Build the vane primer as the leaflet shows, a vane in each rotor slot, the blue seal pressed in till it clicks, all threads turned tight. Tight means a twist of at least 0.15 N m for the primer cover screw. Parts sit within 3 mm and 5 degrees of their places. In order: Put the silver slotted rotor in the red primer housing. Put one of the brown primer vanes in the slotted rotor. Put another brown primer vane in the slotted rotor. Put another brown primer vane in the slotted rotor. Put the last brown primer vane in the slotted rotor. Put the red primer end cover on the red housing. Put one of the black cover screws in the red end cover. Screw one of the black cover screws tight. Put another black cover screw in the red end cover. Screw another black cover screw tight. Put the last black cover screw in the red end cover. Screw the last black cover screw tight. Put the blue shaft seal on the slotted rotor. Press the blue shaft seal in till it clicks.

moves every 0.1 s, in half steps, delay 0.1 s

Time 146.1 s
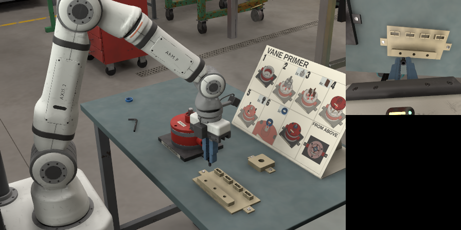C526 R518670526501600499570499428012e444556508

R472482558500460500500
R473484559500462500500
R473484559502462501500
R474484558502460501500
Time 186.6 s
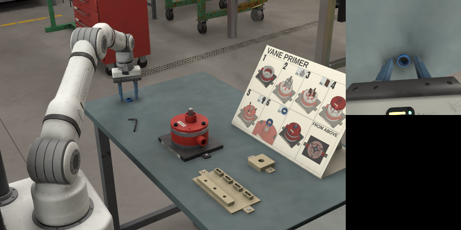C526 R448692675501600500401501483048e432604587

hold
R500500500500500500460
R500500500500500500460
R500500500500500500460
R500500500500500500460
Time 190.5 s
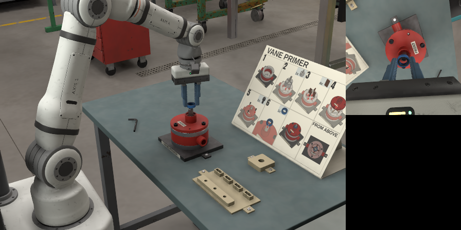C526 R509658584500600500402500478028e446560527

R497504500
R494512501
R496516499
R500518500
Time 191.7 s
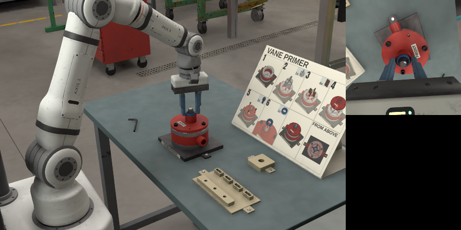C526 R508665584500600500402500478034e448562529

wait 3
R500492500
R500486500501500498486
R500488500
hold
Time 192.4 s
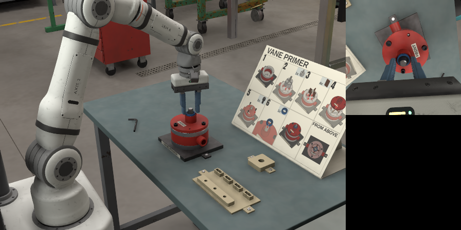C526 R508664584500600500402500478030e447561528

hold
hold
R498506499
R500512500
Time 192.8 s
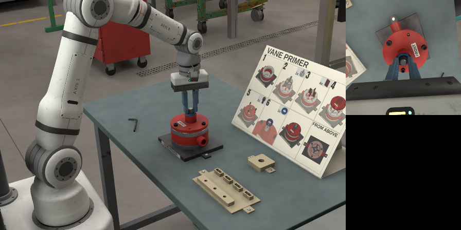C526 R508663584500600500402500478020e447561528

R500516500
R500520500
R500526500
R500530500
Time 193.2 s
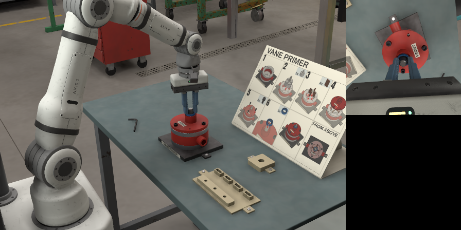C526 R508664584501600501402501478020e447561529

R500530500499500502500
hold
R500522500
R500512500
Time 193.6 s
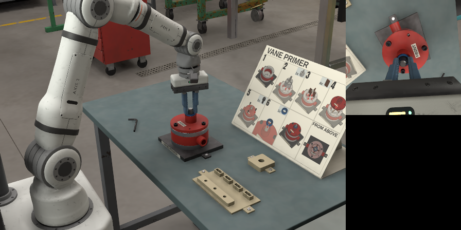C526 R508664584501600501402501478020e447561529

R500504500
R500496500500500500515
R500494500
hold
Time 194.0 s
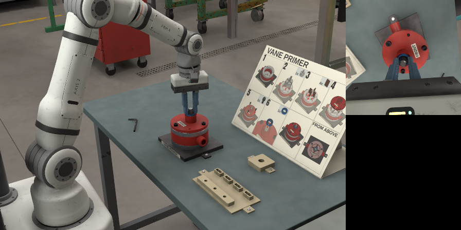C526 R508664584500600500402500478020e447561528

hold
hold
hold
hold
R500506500
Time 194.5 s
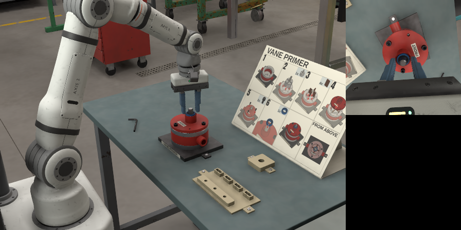C526 R508664584500600500402500478035e447561528

R500510500
R500508500
hold
hold
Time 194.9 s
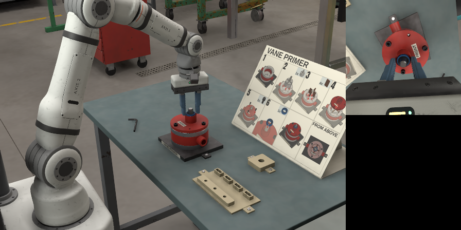C526 R508665584500600500402500478035e447561529

R500500500500500500465
hold
hold
hold
hold
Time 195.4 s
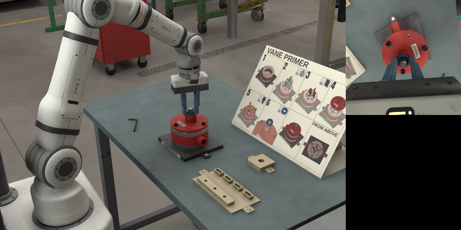C526 R508665584500600500402500478028e447561529

hold
hold
hold
R500498500
R500496500
hold
hold
hold
R500498500500500500512
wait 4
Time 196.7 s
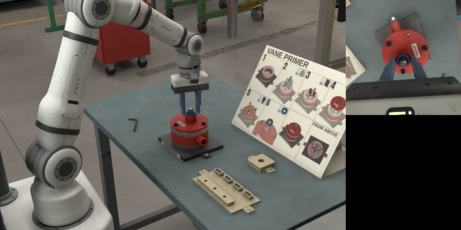C526 R508665585500600500403500478040e447561529

hold
R498498499
R498482499
R500462500500500500530
R500438500
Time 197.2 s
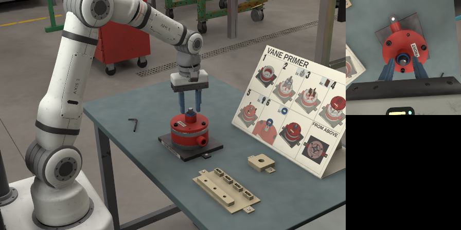C526 R508661585500600500403500478040e446561527

R500426500
R500434500
R500454500
R501476498
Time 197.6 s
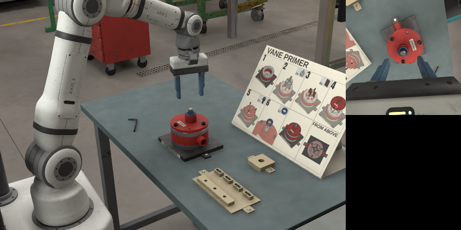C526 R508648584500600500403500478070e443559524

hold
hold
hold
hold
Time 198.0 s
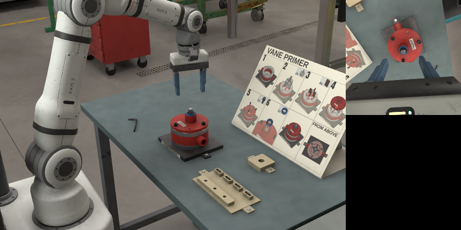C526 R508647584500600500403500478070e443559524

hold
hold
hold
hold
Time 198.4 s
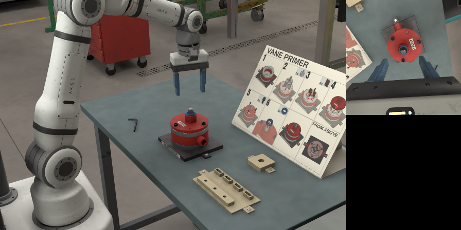C526 R508647584500600500403500478070e443559524

hold
hold
hold
hold
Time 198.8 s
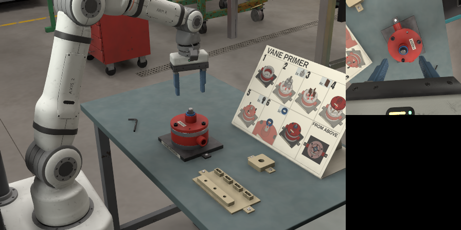C526 R508647584500600500403500478070e443559524

done
